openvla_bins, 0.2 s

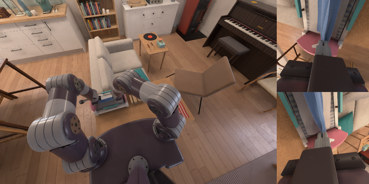R -181 33 869, -14 11 98, -28 -96 7, 3. L -369 81 836, -27 28 92, 23 95 -22, 3. Base. Camera 928, 0 -52 -85

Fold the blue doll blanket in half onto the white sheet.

128 122 117 118 131 126 7 127 122 117 120 131 124 16 128 128 128
